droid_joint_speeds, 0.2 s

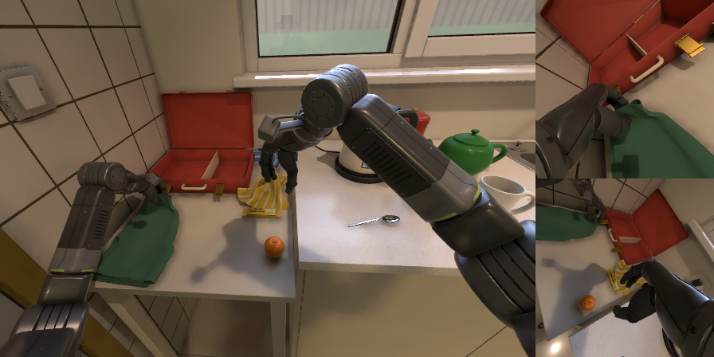R joints 92 -5 -55 75 65 -87 14, 500 162 1054, 0 0 -100, 54 84 0, 46, tips 15 17 124, 24 77 125, 6 78 125, -10 40 66, -21 39 60. L joints 28 46 20 90 37 -82 1, 508 575 879, 11 3 -99, -95 -31 -11, 2, tips 16 -41 122, 23 -58 125, 6 -57 124, -10 -43 56, -22 -42 51. Torso joints 225. Base. Head 21 29. Camera 131 37 1330, 76 32 -57, 36 -93 -4

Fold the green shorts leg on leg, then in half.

[0.02, -0.08, -0.01, -0.05, 0.02, 0.01, -0.06, 0.52, 0.000, 0.000, 0.000, 0.000, 0.000, 0.000, 0.000, 0.000, 0.000, 0.000, 0.000, 0.000, 0.000, 0.000, 0.000, -0.25, 0.03, 0.25, 0.15, 0.03, -0.03, 0.03, 1.00, 0.000, 0.000, 0.000, 0.000, 0.000, 0.000, 0.000, 0.000, 0.000, 0.000, 0.000, 0.000, 0.000, 0.000, 0.000, 0.000, -0.001, 0.026, -0.12, 0.00, 0.00]
